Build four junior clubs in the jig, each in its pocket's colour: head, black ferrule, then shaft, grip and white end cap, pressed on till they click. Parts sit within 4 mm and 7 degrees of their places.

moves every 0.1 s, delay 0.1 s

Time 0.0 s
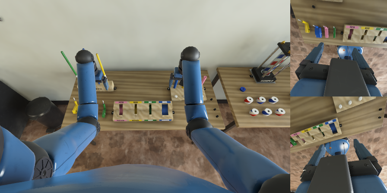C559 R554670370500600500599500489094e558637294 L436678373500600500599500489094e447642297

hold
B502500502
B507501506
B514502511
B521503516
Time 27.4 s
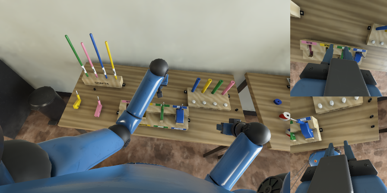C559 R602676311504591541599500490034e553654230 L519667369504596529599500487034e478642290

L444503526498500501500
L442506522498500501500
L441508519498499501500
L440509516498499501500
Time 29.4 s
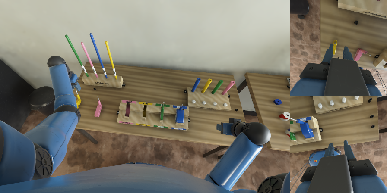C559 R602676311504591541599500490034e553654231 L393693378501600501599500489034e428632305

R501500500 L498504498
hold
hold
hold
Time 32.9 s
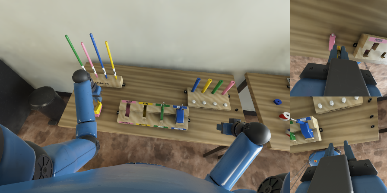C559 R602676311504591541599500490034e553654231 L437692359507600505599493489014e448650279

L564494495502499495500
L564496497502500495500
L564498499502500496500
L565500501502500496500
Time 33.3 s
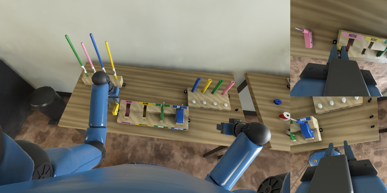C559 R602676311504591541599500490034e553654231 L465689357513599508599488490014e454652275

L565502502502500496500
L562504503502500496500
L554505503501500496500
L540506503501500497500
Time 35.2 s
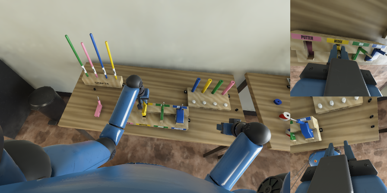C559 R602676311504591541599500490034e553654231 L504695358520597511598481489014e464650278

L498501499
L499501499
L499501500
L500502500500500502500
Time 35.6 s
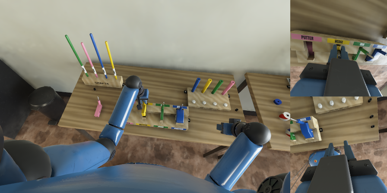C559 R602676311504591541599500490034e553654231 L503696358520597511598481489014e463650278

L501503500501500505500
L502503500501500507500
L502502500501500507500
L501501501502500505500
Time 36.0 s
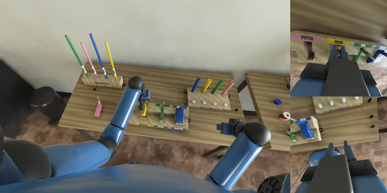C559 R602676311504591541599500490034e553654231 L504697358514598512599487489014e465650278

L501500501505500503500
L500500499508500502500
L500500498509500502500
L500500498507500502500
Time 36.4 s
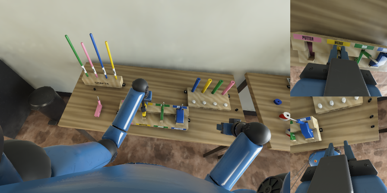C559 R602676311504591541599500490034e553654231 L505697358509598519599493489014e465651275

L500500499505500501500
L500500499504501501500
L500500499503502502500
L500500500502502502500
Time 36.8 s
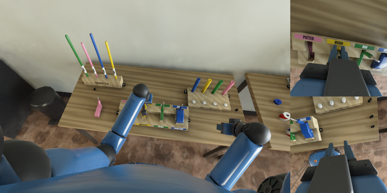C559 R602676311504591541599500490034e553654231 L505698357507596527599496488014e464652271

L500501500502501501500
L500502499501499501500
L500503499501498502500
L500504499
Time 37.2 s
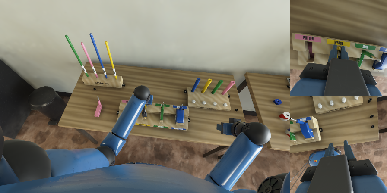C559 R602676311504591541599500490034e553654231 L505698357506595530599498488014e464652270

L501505499500499501500
hold
L500501500
L500500500
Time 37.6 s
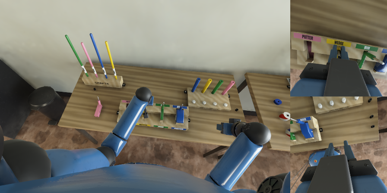C559 R602676311504591541599500490034e553654231 L505700357503595530599500489014e464652270

hold
L500500500500500500520
hold
hold
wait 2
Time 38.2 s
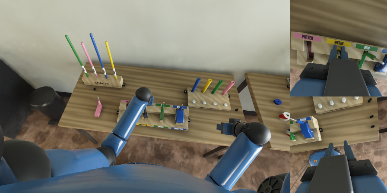C559 R602676311504591541599500490034e553654231 L505700357503595531599500489017e464652270

L500500500
hold
L500489500
L500473500
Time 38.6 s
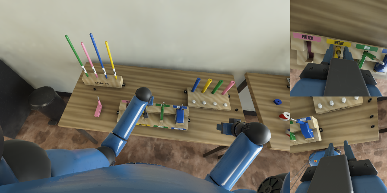C559 R602676311504591541599500490034e553654231 L505700357503595530599500489034e464652270

L498459504499500500500
L495450509
L489453515498499501500
L482462521498499501500
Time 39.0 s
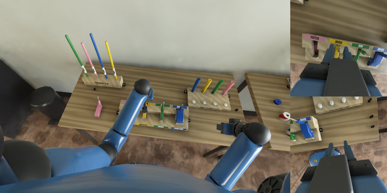C559 R602676311504591541599500490034e553654231 L504684359504595530599500489034e466651274

L471473525497499500500
L459482528497499500500
L450491527497499501500
L444499523496500501500
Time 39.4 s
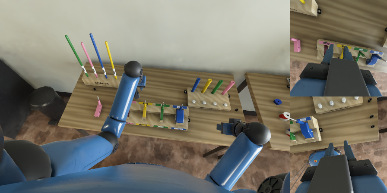C559 R602676311504591541599500490034e553654231 L492671369503597526600500491034e465647285

L440504517495500501500
L438507511494500501500
L438511505494500501500
L438514499494500501500
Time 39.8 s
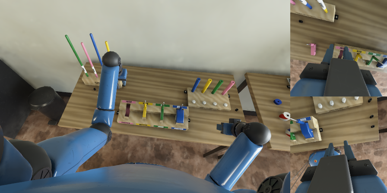C559 R602676311504591541599500490034e553654231 L466672377502598518600500491034e458645292

L441519491493501501500
L443523484492501501500
L453527479493500501500
L464530478494500502500
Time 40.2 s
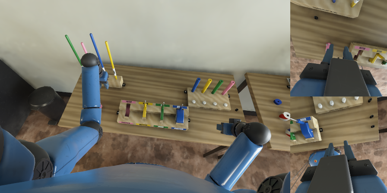C559 R602676311504591541599500490034e553654231 L440681373502600508599499490034e448645293

L477530482496501502500
L489527489497501501500
L497518495
L500507499
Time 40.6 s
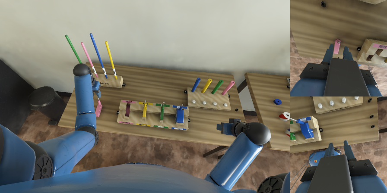C559 R602676311504591541599500490034e553654231 L429693366500600501599500489034e445647288

hold
hold
hold
hold
L500510500
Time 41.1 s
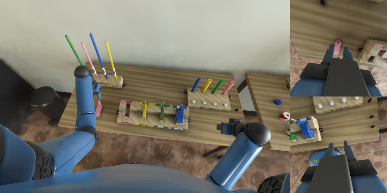C559 R602676311504591541599500490034e553654231 L429695366500600500599500489034e445647288

L500520501
L500525500
L500525500
L500524500
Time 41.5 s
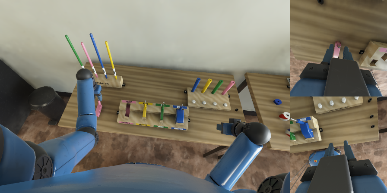C559 R602676311504591541599500490034e553654231 L429703366500600500599500489034e445647288

L500520500
L500511500
hold
hold
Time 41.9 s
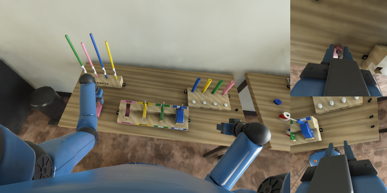C559 R602676311504591541599500490034e553654231 L429711366500600500599500489034e446647288

hold
hold
L500500500500500500466
hold
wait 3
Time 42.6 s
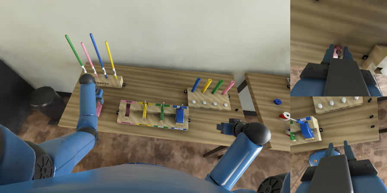C559 R602676311504591541599500490034e553654231 L429711366500600500599500489027e445647288

hold
hold
hold
L500494500
L500485500
